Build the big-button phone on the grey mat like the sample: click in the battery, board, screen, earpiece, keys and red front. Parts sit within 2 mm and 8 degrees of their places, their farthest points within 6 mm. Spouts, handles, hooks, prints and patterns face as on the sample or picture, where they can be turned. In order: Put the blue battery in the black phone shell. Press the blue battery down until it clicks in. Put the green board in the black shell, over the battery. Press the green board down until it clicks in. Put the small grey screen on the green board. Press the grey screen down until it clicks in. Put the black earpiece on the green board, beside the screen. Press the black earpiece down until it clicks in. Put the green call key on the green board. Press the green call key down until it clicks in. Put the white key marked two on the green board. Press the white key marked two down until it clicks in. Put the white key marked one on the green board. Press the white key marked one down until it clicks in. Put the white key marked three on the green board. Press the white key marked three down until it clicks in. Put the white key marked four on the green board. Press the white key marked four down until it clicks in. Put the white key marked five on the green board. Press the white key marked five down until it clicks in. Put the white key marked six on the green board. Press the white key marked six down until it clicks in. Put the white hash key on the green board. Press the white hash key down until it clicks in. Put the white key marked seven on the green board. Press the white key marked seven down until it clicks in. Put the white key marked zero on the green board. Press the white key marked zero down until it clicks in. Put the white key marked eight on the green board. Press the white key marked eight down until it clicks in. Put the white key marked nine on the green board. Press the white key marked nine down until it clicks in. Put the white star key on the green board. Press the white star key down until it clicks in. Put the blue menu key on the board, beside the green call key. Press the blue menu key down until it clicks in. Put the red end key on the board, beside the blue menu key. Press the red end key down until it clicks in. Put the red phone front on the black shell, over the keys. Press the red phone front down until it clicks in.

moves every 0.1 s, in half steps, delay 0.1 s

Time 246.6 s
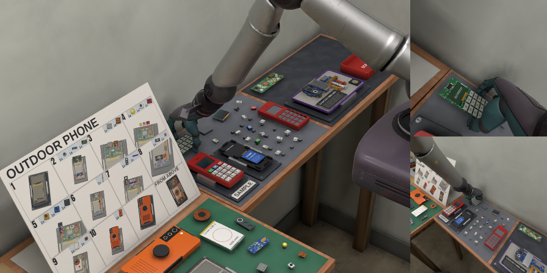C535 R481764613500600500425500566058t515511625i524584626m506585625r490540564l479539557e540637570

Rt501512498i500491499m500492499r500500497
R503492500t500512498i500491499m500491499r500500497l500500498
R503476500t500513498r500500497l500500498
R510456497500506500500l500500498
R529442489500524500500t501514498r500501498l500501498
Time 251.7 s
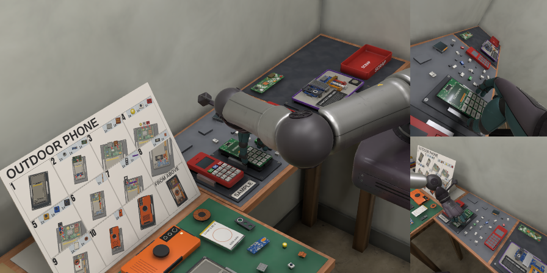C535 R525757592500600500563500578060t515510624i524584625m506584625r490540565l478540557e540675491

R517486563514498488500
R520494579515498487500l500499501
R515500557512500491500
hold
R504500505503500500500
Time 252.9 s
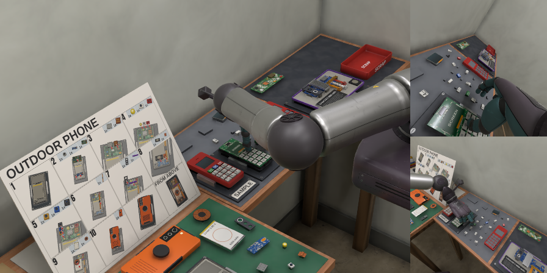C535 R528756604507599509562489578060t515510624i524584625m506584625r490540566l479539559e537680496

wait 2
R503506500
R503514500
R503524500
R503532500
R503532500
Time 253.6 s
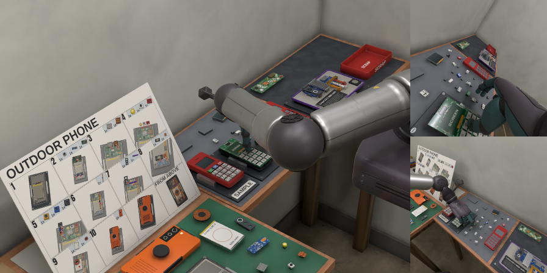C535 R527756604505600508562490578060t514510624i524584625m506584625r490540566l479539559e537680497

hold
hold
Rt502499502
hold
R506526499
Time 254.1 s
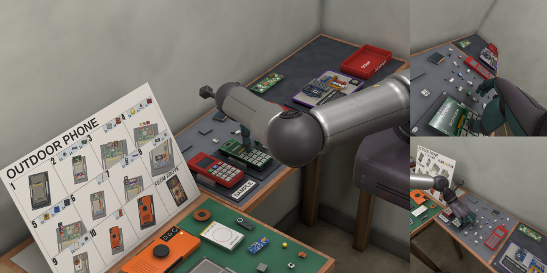C535 R527756604504600507562493578059t514510624i524584625m506584625r490540566l479539559e536679498

R506518499501500496500t503498501
R506508499500500497500
R506490499496500502500
R504470501494500505500e500470503
R503462502494500505500
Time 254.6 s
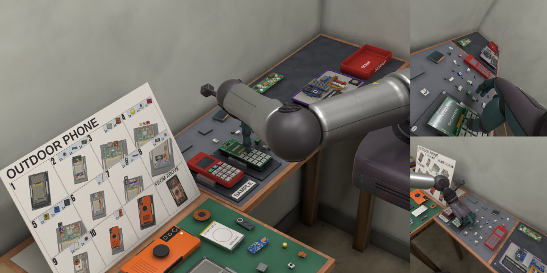C535 R528755604502600503562497578060t516509625i524584625m506584625r490540566l479539559e536675499

R503466502495500504500t499500500
R504482501
R504490501499500502500t499501499
hold
hold
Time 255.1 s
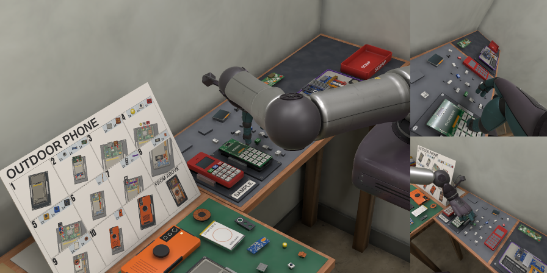C535 R528751604500600500562500578060t516510624i524584625m506584625r490540566l479539559e536671499

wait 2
Rt500497501i499503501m500495499
Rt499491501i496510501m499479489
Rt500484500i494517499m499466472
Rt500482498i493517497m500468457
Rm501481466
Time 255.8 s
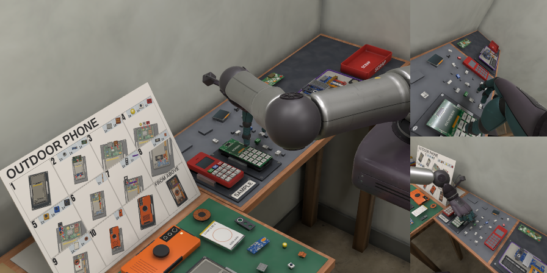C535 R528751604500600500562500578066t515495624i518601625m505550597r490540566l479539559e536671499

hold
Rm500498493
Rt500499500m500500494
hold
R500498503t500512501i499488502
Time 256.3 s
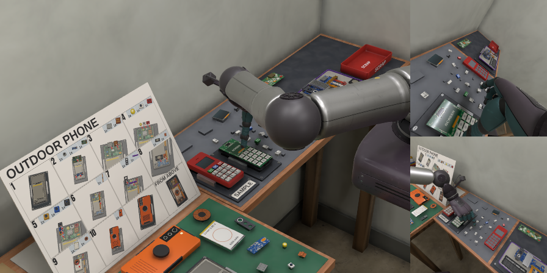C535 R528751604500600500562500578072t515488623i516605623m506544576r490540566l479539559e536671499

R496492512502498501500t500515501i499481497
R490490525503498502500i500483495
R480496545505496506500t500509497i501486485
R472506562507494510500t501511490i501492488
R467514573509492512500t501512483i500497492e474520550
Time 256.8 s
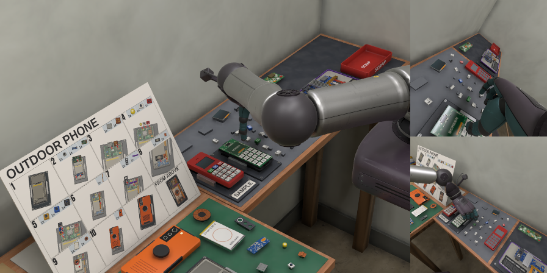C535 R525750609498600502561500579042t515505623i516581614m506544574r490540566l479539559e534671502

R466518574509492512500t500509488i499501500
R466518574509492512500t499500502i501495496m500500499r500500499l500500499
R466520574507492510500t499498502i500498497m501500500r500500501l500500501
R467518576507492510500t499499499i500500501r500500501l500500501
R466520574507492513500t500506493i500498500m500500499r500500499l500500499
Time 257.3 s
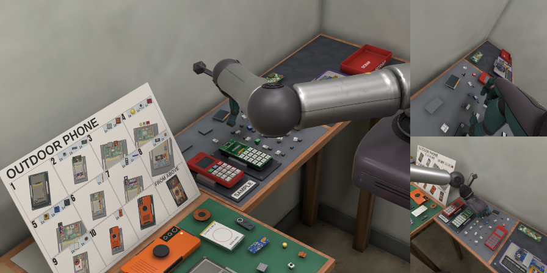C535 R516754627489599508556500583032t516514612i516578608m507544574r490540566l479539560e528675517

R466518574507492513500t500502494i500500499m499500500r500500499l500500499e484522561
R466518574507492513500t500500501i501498498
R468518571507492510500t500499499i500502499m500500501r500500501l500500501
R471520564507492510500
R482526547
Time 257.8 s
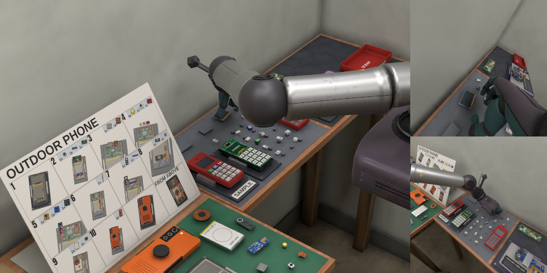C535 R507759643480597512551500586029t516516608i516577607m506544574r490540566l479539560e525679530

R490530530504498505500
R497530513
R499526504
R502518501
hold
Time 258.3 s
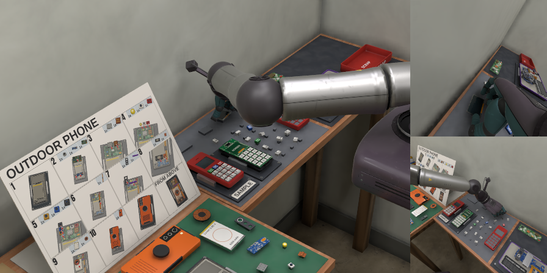C535 R506765647478597513550500587029t515516607i516578607m506544574r490540566l479539560e524683535

hold
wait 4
R504502501
R506506502
R506510502
R504508501
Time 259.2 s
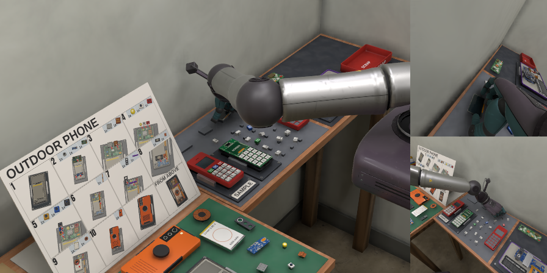C535 R506766647478597513550500587029t515516607i516578607m506544574r490540566l479539560e524684535

R503506500
hold
R503500500
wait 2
Rt501506499i500495500
hold
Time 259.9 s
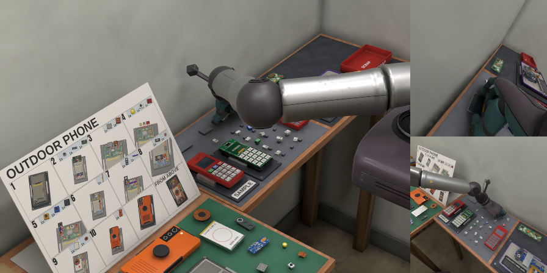C535 R506767647478597513550500587029t516517607i516578607m506544574r490540566l479539560e524684535

hold
Rt500501500i500499500
Rt500503499i500497499m500500498r500500498l500500498
Rt501504499i501496499m500500497r500500497l501500497
R504490498t500505499m500500497
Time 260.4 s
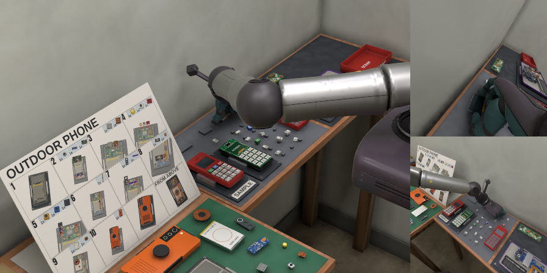C535 R506767647478597513550499587026t516519607i516575607m506544573r490540565l479539559e524684535

R505476494i500496499m500500497r500500497l501501497
R508466470499502502500m500500497r500500497
R513466434499506502500i500495499m500500497r500500497l500500498e509480429
R521470400500510500500m500500497r500500497l500500498e518490398
R526476381500512500500e526498381
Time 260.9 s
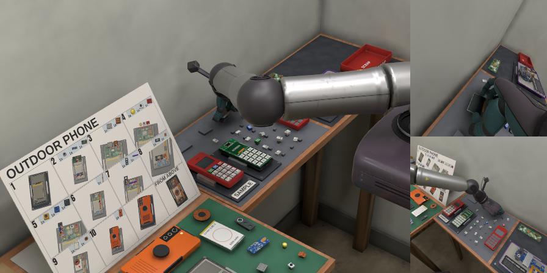C535 R507762640478597513552500586025t516519607i516575608m506544568r490540561l479540555e526680525

R527478377500512500500m500500497r500501497l500501498
R527482377500512500500
R524482380500510500500m500500497l500501498
R524484387500510500500r499501498
R522490406498508499500
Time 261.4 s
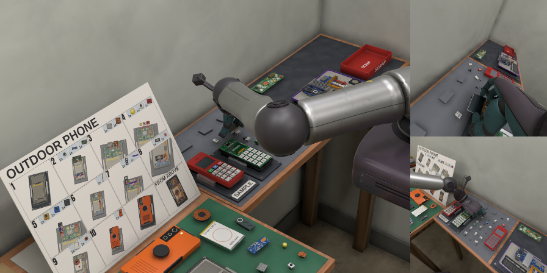C535 R512758616479596516558500581026t516519607i516575608m506544565r490541558l479541552e533679504

R516500429498508499500m500501499l500501499
R511510456r500502499
R506520479
R503520492e506522492
Re502520497
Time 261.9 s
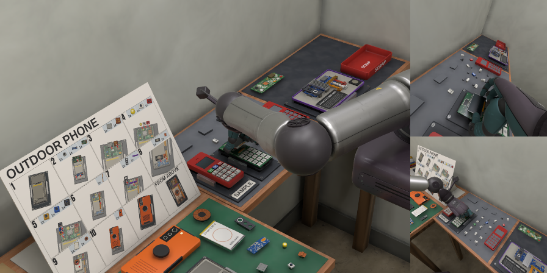C535 R515759601480597516562500578026t516519607i516575608m506545563r490543556l478542551e540680492

hold
hold
hold
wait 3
R503500500505500504500
R503502500508500506500
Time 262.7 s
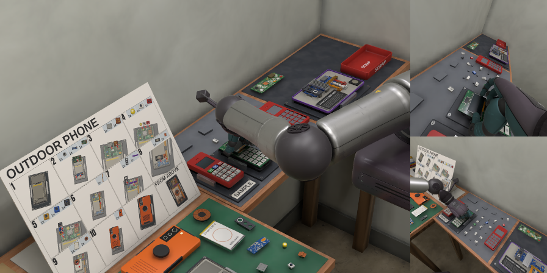C535 R515760601480597516562500578026t516519607i516575608m506545563r490543556l478542551e540682491

R504504498
R501504498
hold
hold
hold
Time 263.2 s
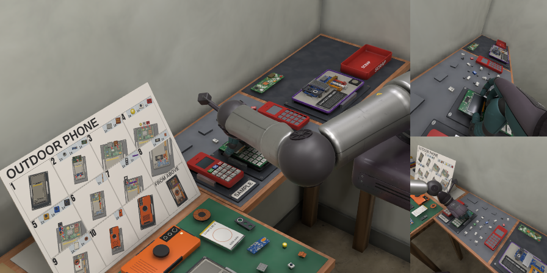C535 R515761601478595519562499578026t516519607i516574608m506545563r490543556l478542551e542684490

Rt500504499i500496499
Rt500501500i500499500
Rt499499500i500501500
Rt500497501i500503500
hold
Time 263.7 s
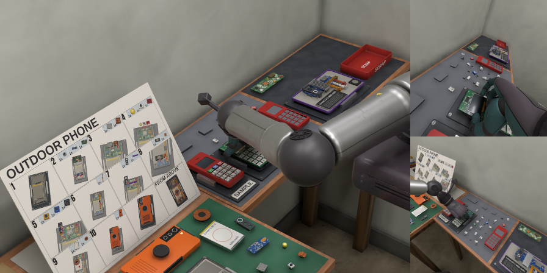C535 R515761601478595519562499578027t516518607i516575608m506545563r490543556l478542551e542684490

Rt500498500m500499502r500499502l500499501
R503500500
Rm500499505l500500503
Rm500500506r500497504l500500503
R503494500m500500506r500498506l500499503
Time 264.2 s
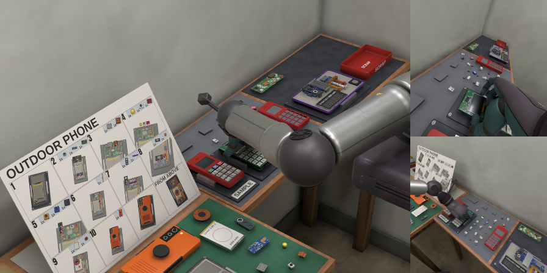C535 R515761601478595519562499578030t516516607i516577608m506544567r490542558l478542553e542684490

R506488505498502496500m500500505l501497504
R516486525489502469500m500500504r500500504l501498504
R529490545477504442500
R526494542479502446500r500500502
R518498526l500500502
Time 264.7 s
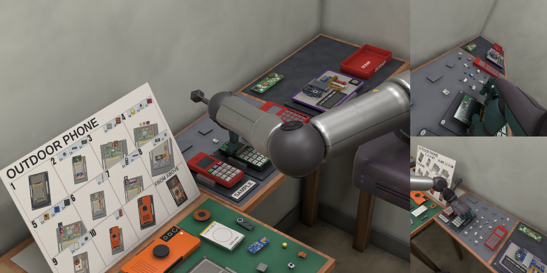C535 R518760605498599512562492578030t516516607i516577608m506544574r490540565l479539558e537683496

hold
R504500501
hold
hold
hold
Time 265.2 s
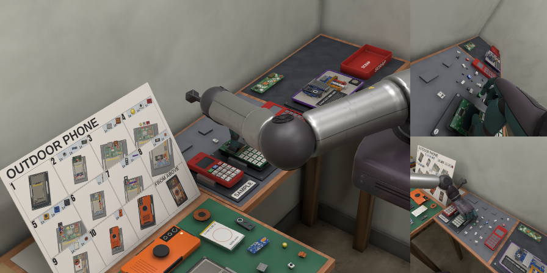C535 R520760607506599508561489578030t516516607i516577608m506544574r490540566l478539560e534684501

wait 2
R503506500
R503512500
R503518500
R503524500
R503524500t501499500
hold
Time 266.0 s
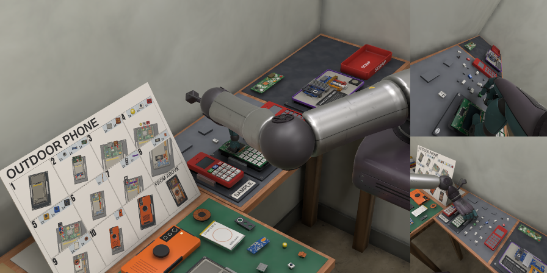C535 R519761607505600508561490578028t514517606i516577608m506544574r490540566l478539560e534683502

Rt502498501
R506522499502502497500t503497501
hold
hold
R504504501t503503501i501494500
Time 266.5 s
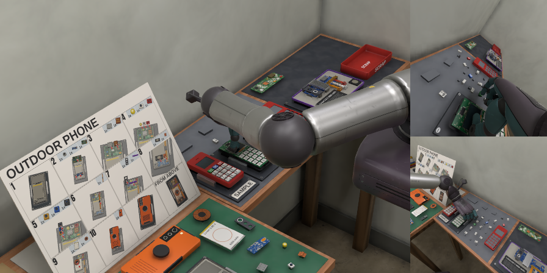C535 R519761607505600507562491578028t515518606i516577608m506544574r490540566l478539560e534683502

R504486505502494494500t503511500i501488500
R501474518499468492500t502512500i501488500e505486491
R499470534496440489500i500495500e501460498
R499480544492416484500t500504500i500495500
R498494552492404481500t500502500
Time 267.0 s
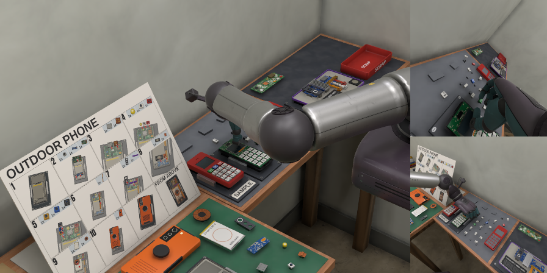C535 R519757612509599506536491593010t517530607i517566608m506544574r490540566l478539560e533677503

R497502553494398478500t499494499i500497499
R499506554499396479500t500499499i501495498m500500498r500501498l501500498
R500506553501396478500t500499500i500499500m500500501r500500501l501500500
R500504553506396479500t501503499i501498499m500500499r500500499l500500499
R494500551509396482500t501504499i501497499m500500497r500500497l500500497
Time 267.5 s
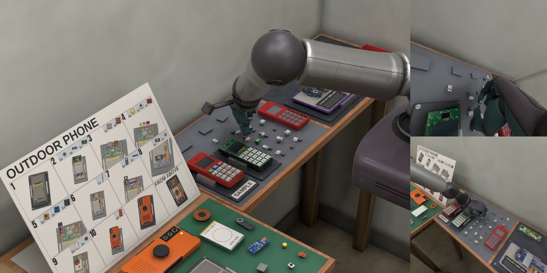C535 R519759622519597512467494594009t517528606i518561607m506544573r490540565l479539559e531652523

R491498548511394483500t501500500i499500500m500500501r500500501l500500501e574402726
R489498547514394485500t500502500i500499500m500500501r500500501l501500500
R493502548514394488500t499501501i499503501m500500502r500500502l500500502
R496504548517394491500m500500501r500500501
R499506550518394493500t500500501
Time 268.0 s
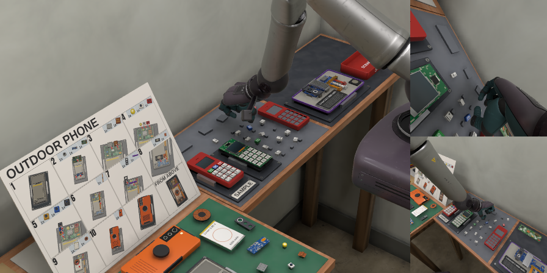C535 R517760634513592536409497542006t517531606i518561607m506543573r490540565l479539559e544631569

R504506551521394496500e583516632
R505506552521396499500e573528614
R508508552522396501500e560542596
R510510553519396505500e542554583
R511512554518398506500
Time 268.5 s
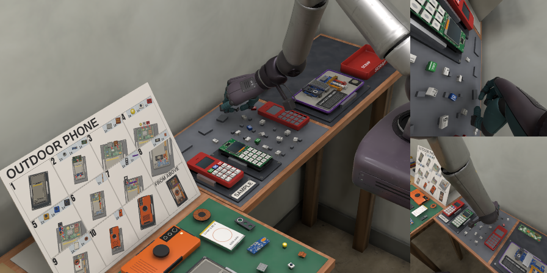C535 R515761647476584549410499457007t518531607i518562608m506543574r490540566l478539559e562636600

R513512553517404508500
R513516543512420507500
R511518531508438506500
R507522518505464504500
R504524508503484502500
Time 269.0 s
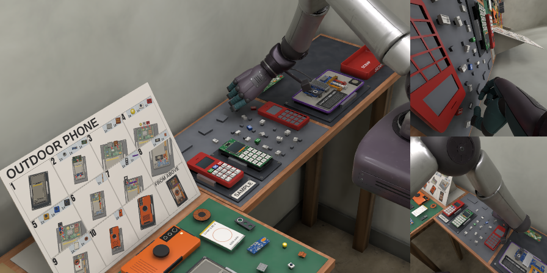C535 R516764655447578534447501415007t518531607i518562608m506543574r490540566l478539559e565651610

R502518501
hold
R500500500
R500498500500500500500
hold
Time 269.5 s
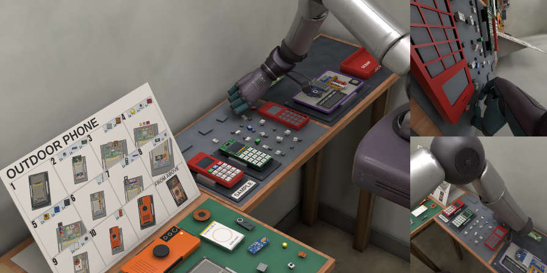C535 R516766656446577534449502414007t518531607i518562608m506543574r490540566l478539559e565654611

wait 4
R500500497
hold
hold
R500500500500502503500
R500502503499502504500
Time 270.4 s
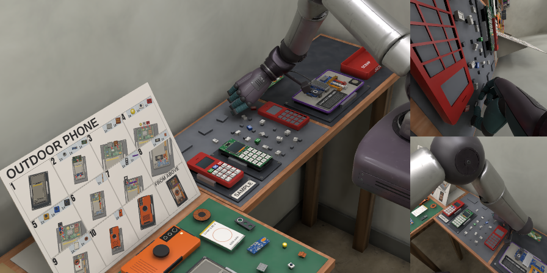C535 R516766656446577534449502414007t518531607i518562608m506543574r490540566l478539559e565654611

R500504503499502504500
R502504501
R501504498
hold
hold
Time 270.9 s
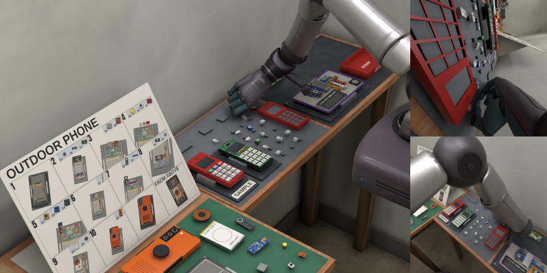C535 R515767656445576534448500415007t518531607i518562608m506543574r490540566l478539559e565655612

hold
Rt500505500i501495500
hold
hold
Rt500498500i500499500
Rt500501498i500498498m500500499r500500499l500500499
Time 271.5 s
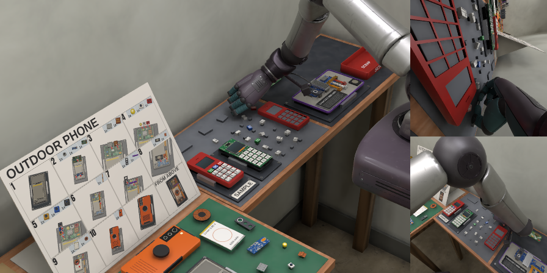C535 R515767656445576534448500415002t517534607i519559608m506543574r490540566l478539559e565655612

Rt500502498i500497498m500500497r500500497l501500497
R501492498t500504498i500496498
R501476496498500499500t500502499i500498499m500500497r500500497
R497466475493502490500i500498500m500500497r500500497l500501498
R491466445484504472500m500500497r500501498
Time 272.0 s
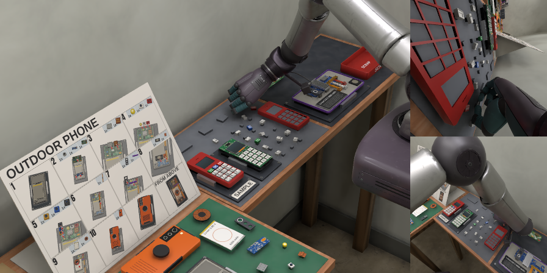C535 R515765655446578533448500415002t517534606i518558607m506543570r490540562l479539556e565652611

R485470415473508456500
R479474396466510446500
R477478386461512442500
R476482383459512441500
R478482385458512440500
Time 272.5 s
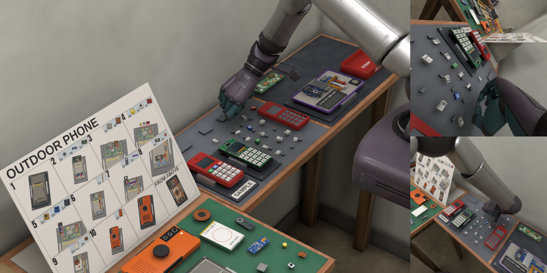C535 R512760633481597513442500419002t517534606i518558608m506543568r490541561l479540555e551644594

R479484386458510440500
R482486393459510446500
R485488405464510452500
R489494426471508462500
R491504445478506473500
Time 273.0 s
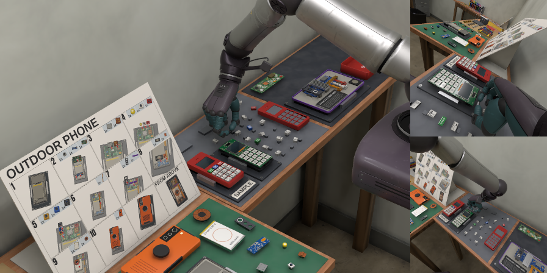C535 R509758611517598487437501423002t517534606i518558608m506543568r490541561l479540555e542647584

R496514466485504483500
R499522482
R502520494
hold
hold
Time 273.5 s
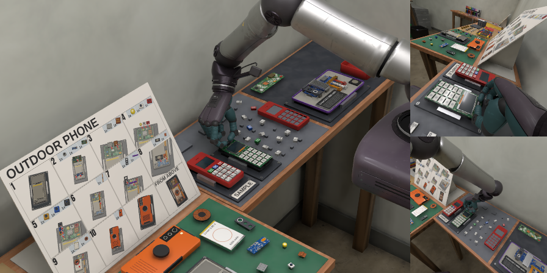C535 R509761605527594478435501424002t517534606i518558608m506543568r490541561l479540555e539652583

hold
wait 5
R502498501t501501500
R500498503
Rt501502500i501497499
hold
